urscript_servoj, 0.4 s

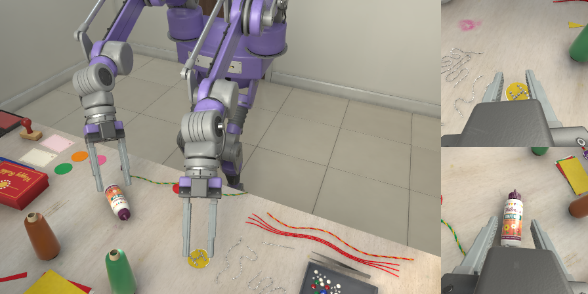R joints -14 67 99 24 48 -58, 773 108 55, 48 45 -75, 82 -55 19, 51. L joints 9 72 98 -17 36 24, 844 360 45, 68 29 -67, 39 -92 0, 34. Torso joints 284. Camera 1184 557 598, -72 -33 -61, -42 91 1
servoj([-0.2446, 1.1629, 1.7340, 0.4183, 0.8322, -1.0088]) # right
rq_move(92) # right
servoj([0.1541, 1.2635, 1.7107, -0.2928, 0.6362, 0.4190]) # left
rq_move(146) # left
set_torso([0.284])

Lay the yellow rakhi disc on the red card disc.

servoj([-0.2444, 1.1638, 1.7334, 0.4184, 0.8325, -1.0088]) # right
servoj([0.1545, 1.2992, 1.7041, -0.2942, 0.6366, 0.4215]) # left
